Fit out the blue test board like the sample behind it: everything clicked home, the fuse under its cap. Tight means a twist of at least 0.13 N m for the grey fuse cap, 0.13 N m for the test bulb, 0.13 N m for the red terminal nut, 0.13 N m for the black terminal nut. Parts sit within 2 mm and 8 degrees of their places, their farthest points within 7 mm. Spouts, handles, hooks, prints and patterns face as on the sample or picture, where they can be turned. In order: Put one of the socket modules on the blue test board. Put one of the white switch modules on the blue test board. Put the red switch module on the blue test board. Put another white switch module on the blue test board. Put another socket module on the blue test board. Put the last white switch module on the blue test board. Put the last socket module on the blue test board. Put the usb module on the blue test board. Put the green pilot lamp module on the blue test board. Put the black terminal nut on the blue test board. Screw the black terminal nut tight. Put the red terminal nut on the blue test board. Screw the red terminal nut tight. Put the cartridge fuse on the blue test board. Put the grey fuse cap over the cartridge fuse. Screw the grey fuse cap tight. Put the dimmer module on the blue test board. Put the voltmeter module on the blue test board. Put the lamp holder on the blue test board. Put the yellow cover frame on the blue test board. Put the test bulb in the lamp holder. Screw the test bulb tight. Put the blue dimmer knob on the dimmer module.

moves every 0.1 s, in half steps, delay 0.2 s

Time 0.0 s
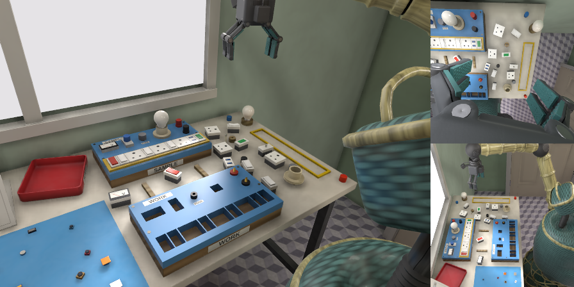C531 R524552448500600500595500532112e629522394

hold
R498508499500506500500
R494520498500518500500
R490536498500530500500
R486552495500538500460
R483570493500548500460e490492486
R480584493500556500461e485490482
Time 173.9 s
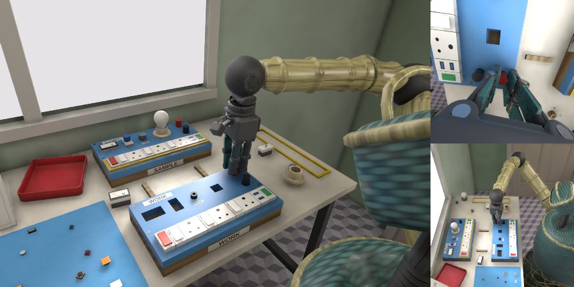C531 R517609405500600500469500595016e633560436

R498500499500608500500e510442448
R497500500500610500500e506442446
R497500500501610498500e504442442
R497500500501608498500
R497500500502608501500e500442434
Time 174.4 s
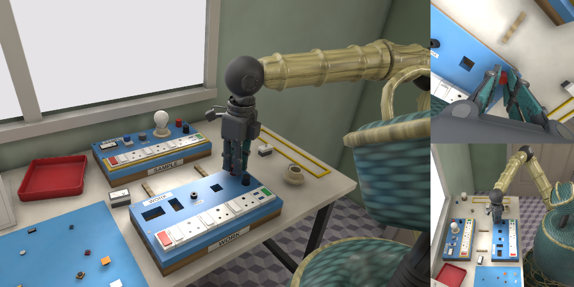C531 R517609405500600499565500576016e636545422

R497500500503608500500
R497500500501608498500e491442425
R497500500503608500500e489444421
R497500500501608498500
R497500500501608498500e477444411
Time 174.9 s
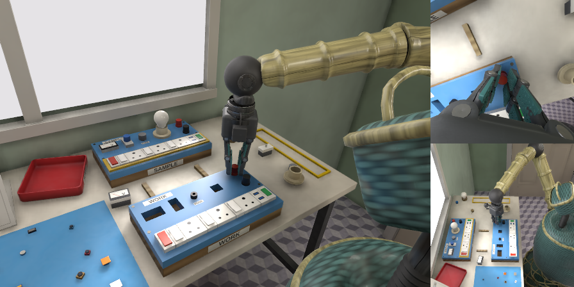C531 R517608405500600499599500484016e635529404

R498500499501610498500e474450408
R498500499501602498500
R498500499501562498500
R498500499501522498500e491492481
hold
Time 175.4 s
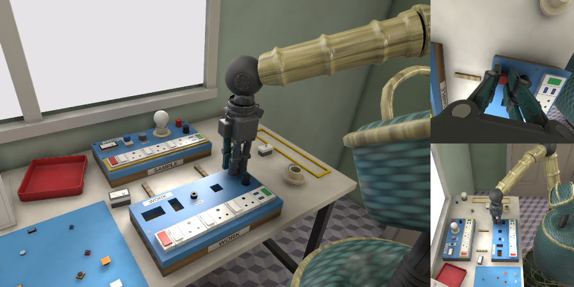C531 R517608405499600499540500408016e630515380

hold
R498500499500498500511
hold
hold
R500500500
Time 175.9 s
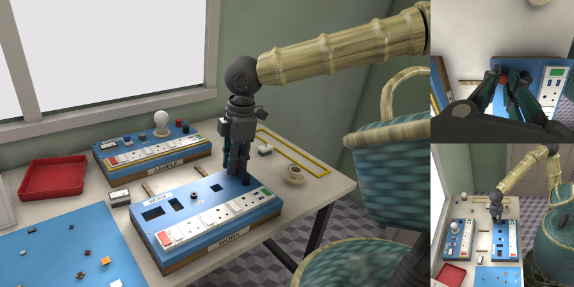C531 R517608405500600500531500405016e629514378

R500500500500492500500
R500500500500454500500
R500500500500414500500e523536578
R502500501500396500500e525550596
R500500500500392500500
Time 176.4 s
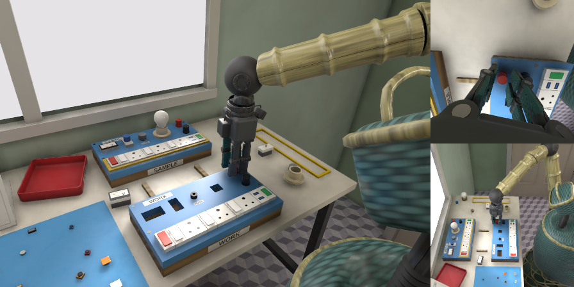C531 R516608404500600500544500410027e630516381

R498500499500392500500e515556586
R500500500498392499500e511558589
R500502503498392499500e507560581
R500500500500392500500e503558573
R500500500500392500500e500558569
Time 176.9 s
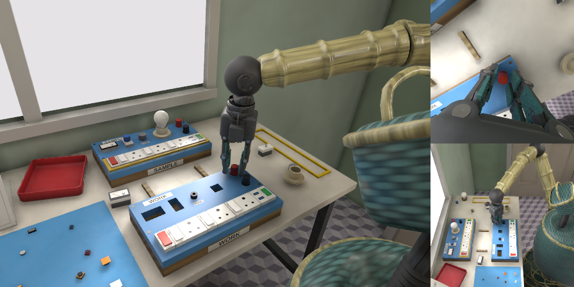C531 R517608405500600500599500489027e636530405

R500502500500392500500e497558564
R498502499500392500500e495560560
R501500498498390499500
R500500500500392497500e489558554
R498500499501392498500
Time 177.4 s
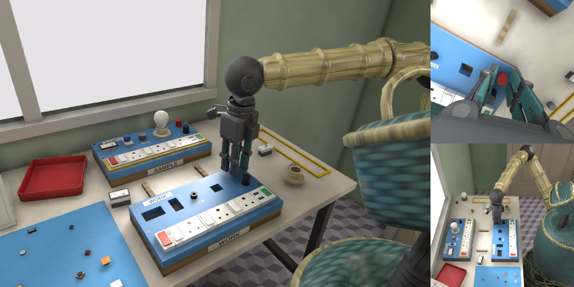C531 R517609405500600500562500579027e636546423

R500502500500392500500e485560548
R501500498500392500500
R500502500498390499500e482560543
R498500499498398499482e480558539
R500500500500438500500
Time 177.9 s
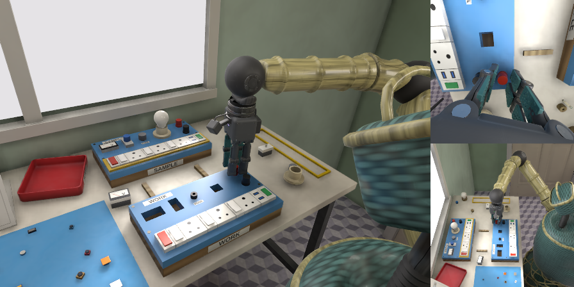C531 R517609405500600500466499594027e633561436

R500500500500478500500
hold
hold
hold
R500500497500508500500
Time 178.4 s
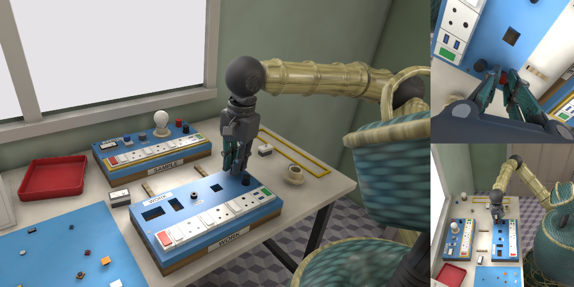C531 R517609405500600500425500566016e631569441

R500500497500546500500e506476485
R498500499500588500500e512454469
R498500499500608500500e516442460
R498500499500612500500e514440456
R498500499500610500500e513442453
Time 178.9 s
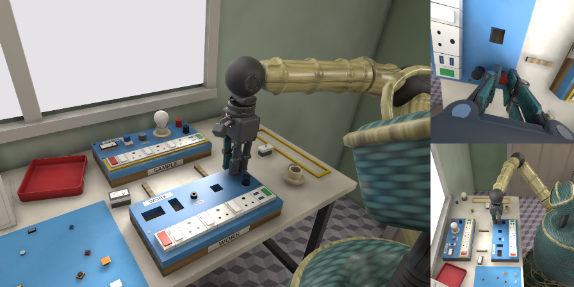C531 R517609405500600500460500592016e632564438

R498500499500610500500e511442449
R498500499500610500500e508440447
R497500500500610500500e506440446
R497500500500612500500e504440442
R497500500500610500500e502442438
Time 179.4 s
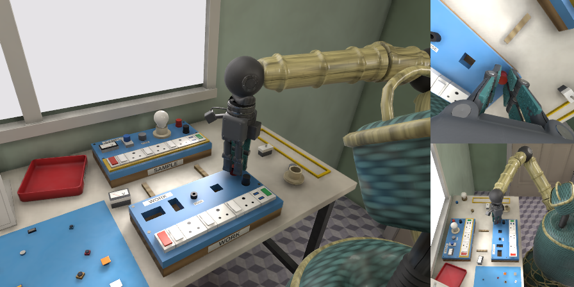C531 R517609405500600500559500581016e636548425

R497500500500610500500e498442433
R497500500502610501500e496442429
R497500500503610500500
R497500500500608500500e488444420
R497500500502600501500e487452425
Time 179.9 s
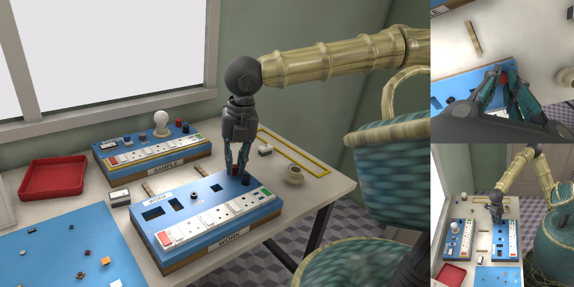C531 R517609404500600499600500491016e636532408

R499500502503588500500
R499500502501570498500e485466441
R498500499502554501500
R498500499502534501500
hold
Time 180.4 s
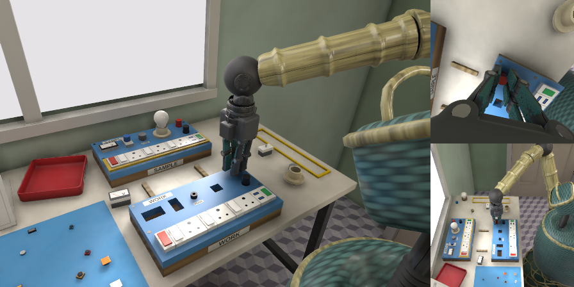C531 R517609405500600499565499424016e632520390

hold
R498500499500504500511
hold
hold
hold
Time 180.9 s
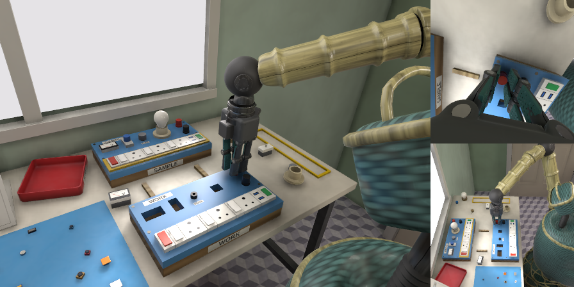C531 R517609405500600500557500418026e631518386

hold
hold
R500486500
R500472503e506500499
R500460514500504500500e506500502
R500458532500508500496e503502502
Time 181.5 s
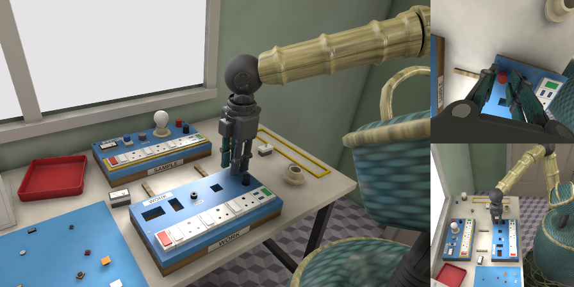C531 R517607405500600500556500417026e631518385

R500466559500514500500e499504509
R503480583500520500500e493508517
R503494600500524500500e485510524
R503502607500526500500e480512528
R503508610501526498500e476514530
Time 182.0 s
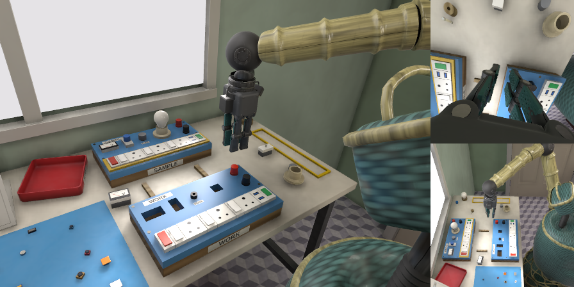C531 R517598420500600499545500411022e632519387

R504516613501526498500e474516533
R503522607503526500500e473518535
R501528599502524501500e474518533
R503532583502520501500e475518532
R502534567503516500500e479516527
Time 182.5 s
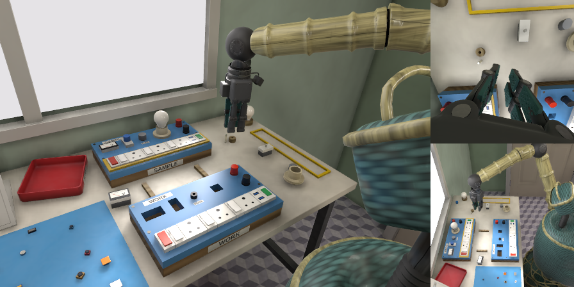C531 R518602449500600499523499403022e626523396

R502532543503510500500
R499526522502506501500
R500516507
R499510502
R498504499501500498500
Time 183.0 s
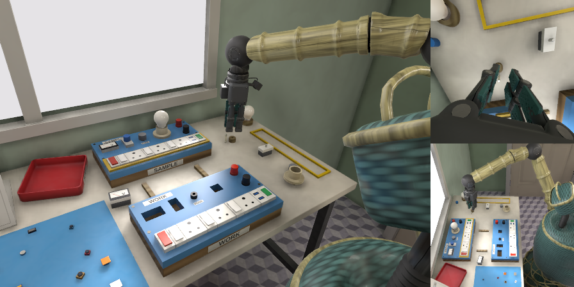C531 R519610462499600499512500401022e622527403

R500500500
hold
hold
hold
hold
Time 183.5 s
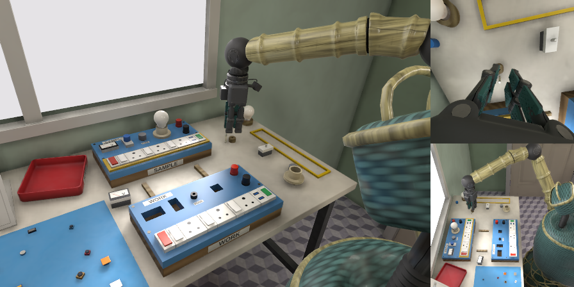C531 R519611462500600500511500401022e621527403

R500506500
R499514502
R499522502
R500526500e502508511
R500520500
R502510501
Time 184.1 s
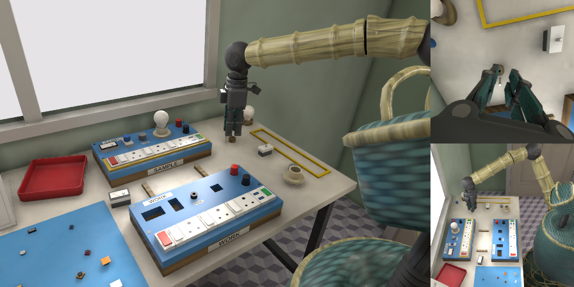C531 R519614463500600500512500401022e620527403

R500504500
hold
R500502500500500500484
hold
hold
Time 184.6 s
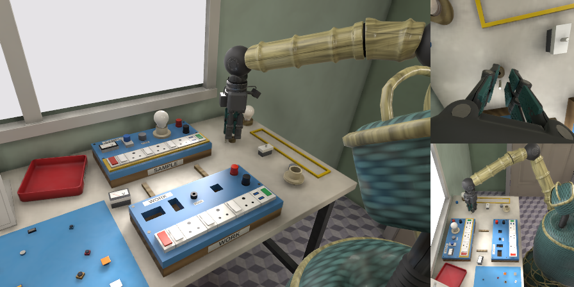C531 R519617463500600500511500401022e621528405

hold
hold
R500498500500500500497
hold
hold
hold
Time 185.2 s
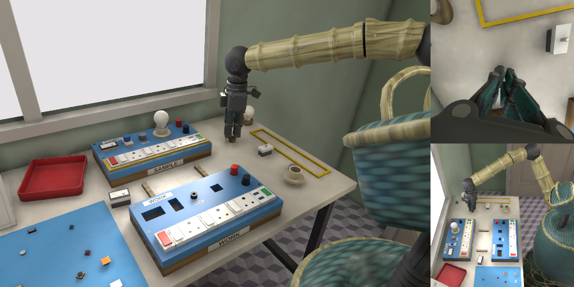C531 R519617463500600500511500401005e621528405

R500486497500498500500
R497472490500496500500
R490462473500486500500
R482460453500474500500e510492490
R477460432500462500500e512492489
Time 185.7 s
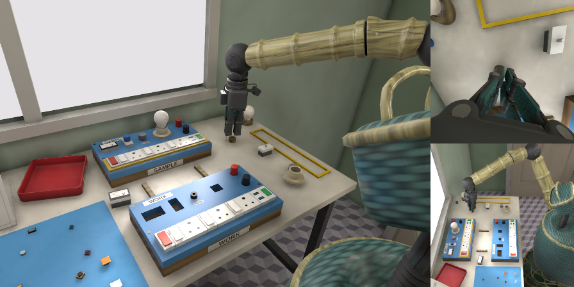C531 R519614462500600500513500401005e621528404

R473464417500454500500e511492488
R468468406500448500500e505494489
R466470403498446499500e501496491
R466474403497444500500e499496494
R465476400497444500500e495498497
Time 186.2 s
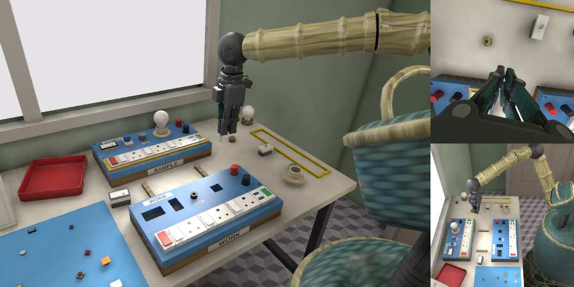C531 R512604443500600501548501412005e623525400

R465480400500444500500e490500500
R465482400500444500500e484500501
R465486400497442500500e480500503
R464490399497442500500e475502504
R466496403498446499500e469504505
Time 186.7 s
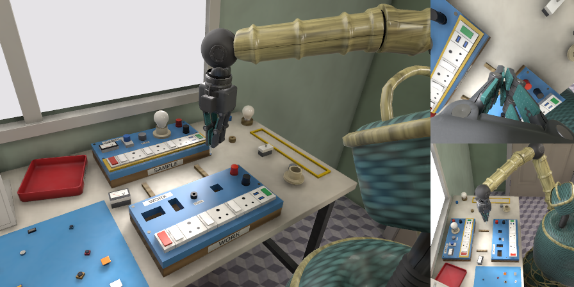C531 R503598416500600501585500448005e621524398

R467500408498450499500e468506507
R472504422497456500500e470506508
R476510437497464500500e473506508
R486516458497476500500e479506509
R490518476498486499500e487506508
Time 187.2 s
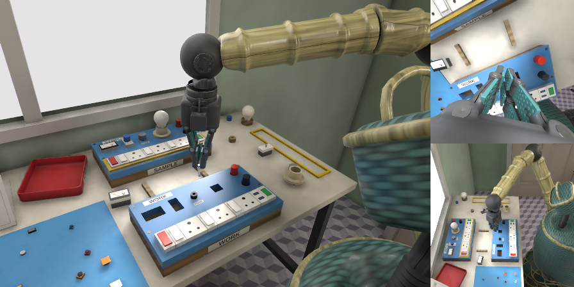C531 R494596391500600500600500494005e613525399

R495514489500494500500
hold
R500502500499500502500
hold
R500500500
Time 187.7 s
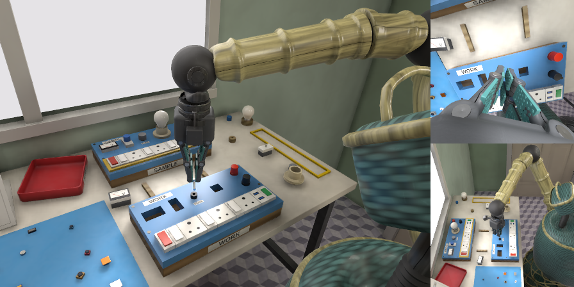C531 R492600385500600500600500507005e610525400

hold
hold
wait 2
R498504499
R498510499
R498510499
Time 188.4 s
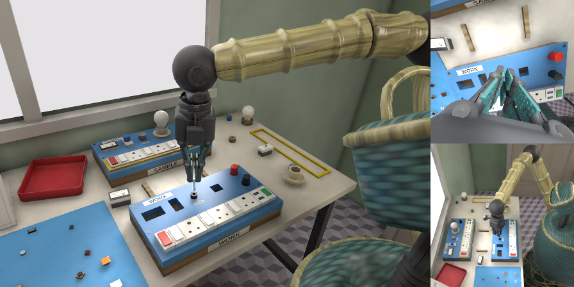C531 R492600385500600500600500507005e610526400

R500508500
R500510500
R500512500
R500508500
hold
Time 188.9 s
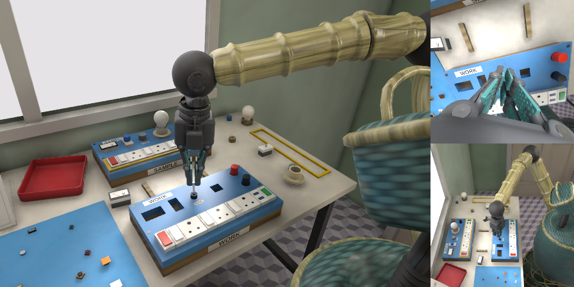C531 R491603385500600500600500507005e610526401

hold
R500510500
R498516499e494504508
R498520499e494506508
R500520500e495504507
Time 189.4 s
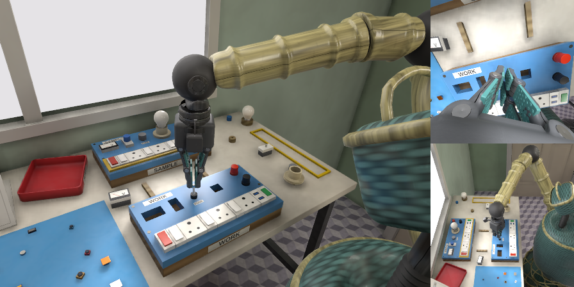C531 R491605385500600500600500507005e609526401

R500516500e497504505
R500512500
R498508499
hold
R498500499
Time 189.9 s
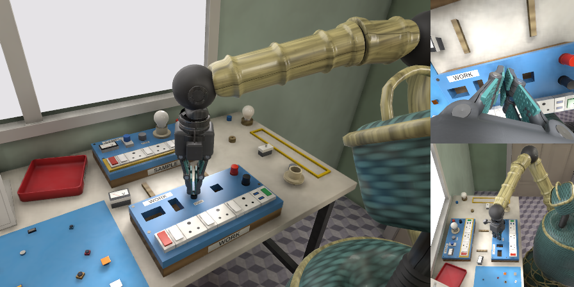C531 R491609385500600500600500507005e608527402

hold
hold
R498500499500500500509
hold
hold
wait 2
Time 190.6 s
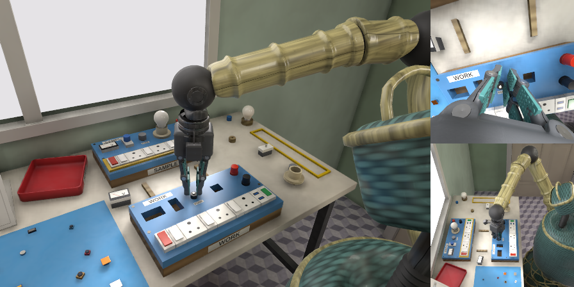C531 R491609385500600500600500507015e608527402

hold
R502488501
R506474502
R520466509
R540466523500502500522e548500505
R561472538500504500500e570506512
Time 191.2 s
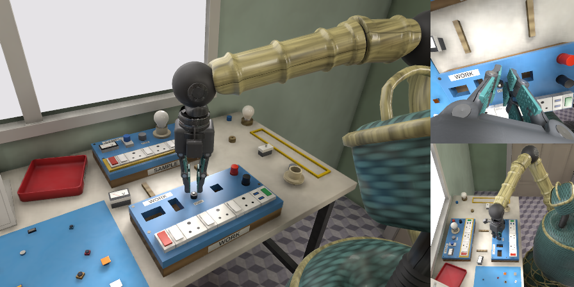C531 R492606385500600500600500507015e609526402

R577478547500506500500e584510513
R588486552500506500500e594514512
R594492554501506498500e598518510
R594496557501506498500e598522510
R594500557501506498500e596526509
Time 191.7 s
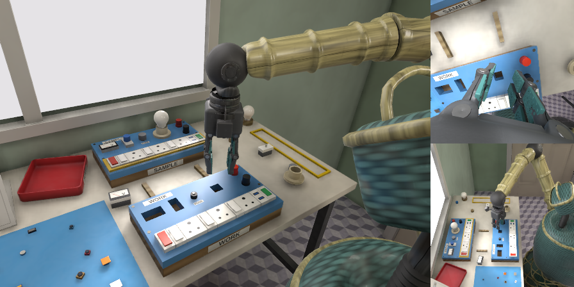C531 R509600395500600500600500503037e629528404

R594506557501506498500e596530506
R594510554498506499500e593536504
R593514556498506499500e591538503
R592518557501506498500e588540503
R588524552501506498500e581544503
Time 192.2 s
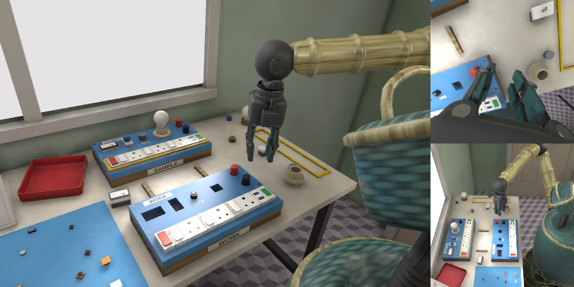C531 R535601410499600499600500497037e656536406

R581530548501506498500e575544501
R567536540501506498500e559540503
R550536530e544534504
R531534519
R515528510
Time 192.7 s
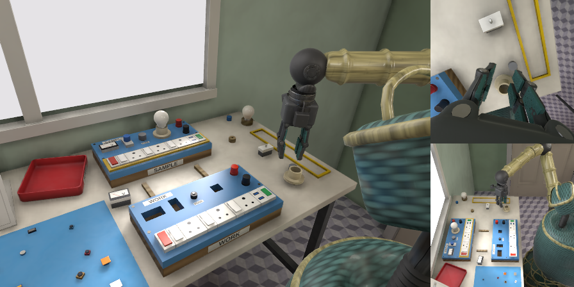C531 R558608424499600499600501492037e678548407

R505518503
R500508500
R498502499
hold
hold
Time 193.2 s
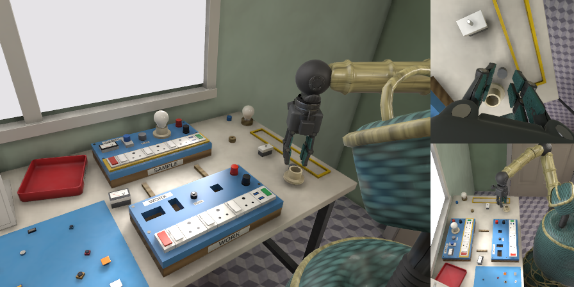C531 R563614427500600500600500491037e682552408

R500500500
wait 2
R500506500500502500500
R500512500
R500516500
R500518500
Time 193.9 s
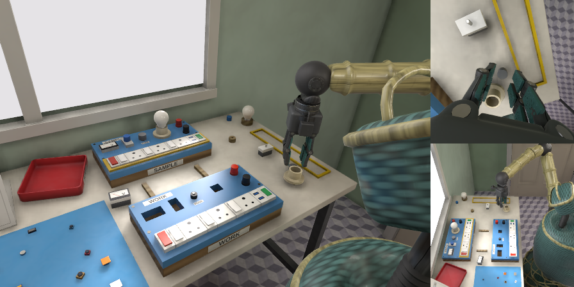C531 R563615427500600500600500491037e681552408

R500518500
R500516500
R500512500e501508508
R500508500
hold
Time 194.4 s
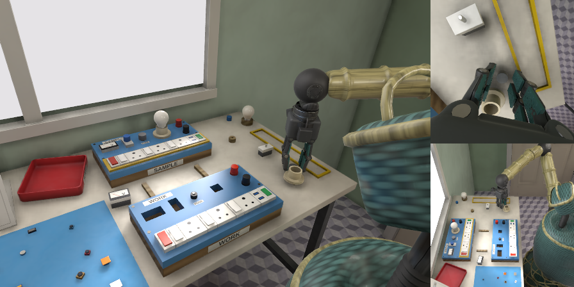C531 R563620427500600500600500490037e681553409

R498500499
R498500499500500500480
hold
hold
hold
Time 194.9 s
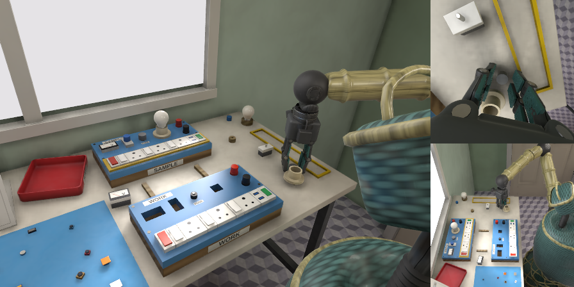C531 R563621427500600500600500491032e682554410

hold
hold
R500486500500500500496
R500470500
R498458499
R497452498500498500500e497490490
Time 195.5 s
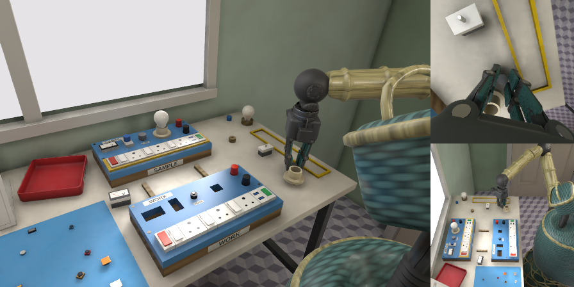C531 R563619427500600500600500490021e682553409

R485446490500484500500e487490498
R471448479500466500500e472486505
R450456467501444498500e454484517
R435468457500426497500e440486529
R424476451498414499500e430492536
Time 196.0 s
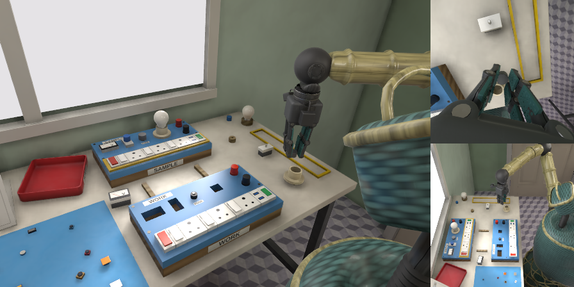C531 R558605424500600500600500508021e679550408

R419480448499406502500e424496542
R419484445499406502500e418500543
R419486445500404500500e414502542
R419490445498404499500e410508541
R419492445497404500500e405512541
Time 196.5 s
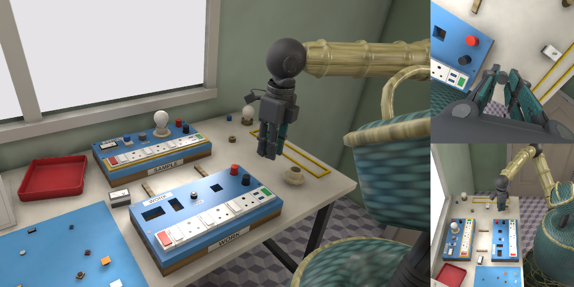C531 R537599410500600500560499580021e659547417

R419496445499406502500e402516541
R419498445500406500500e397518538
R419498445500406500500e393524534
R419502445500406500500e392528532
R424506449497410500500e394530525
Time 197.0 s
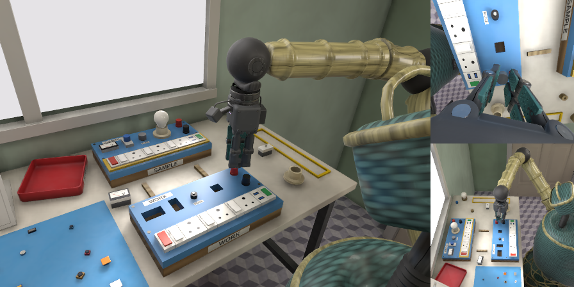C531 R515597395501600501475499597021e633550428

R429510452497416500500e400532520
R438514459500426500500e412534517
R450518467500440500500e428530513
R466518476499460502500e451524510
R480518486499478502500e473516508
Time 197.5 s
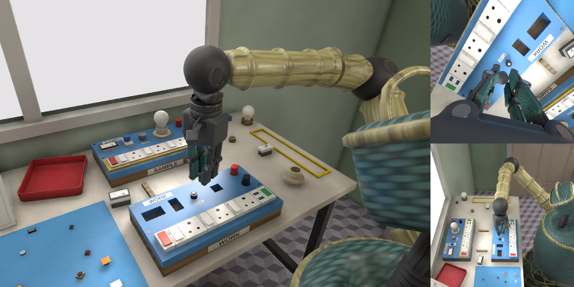C531 R496600382501600500414500552021e605558434

R495514494500490500500e489510505
R498508499
hold
hold
hold
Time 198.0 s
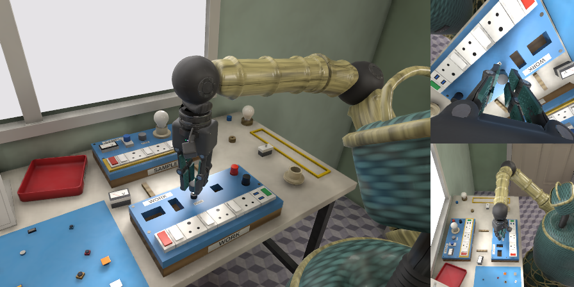C531 R492603380500600500407500538021e597562436

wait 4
R500506500
R500512500
R500512500
R500510500
R500510500
R500510500
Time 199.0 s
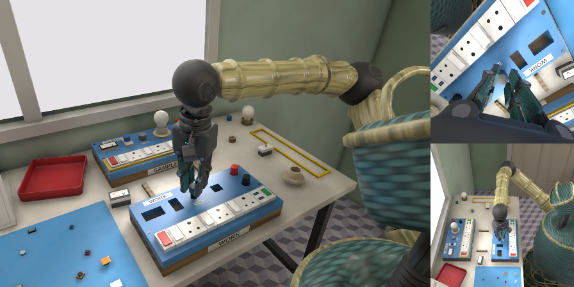C531 R492605380500600500408500538021e597563436

R500508500
R498508499
R498506499
hold
hold
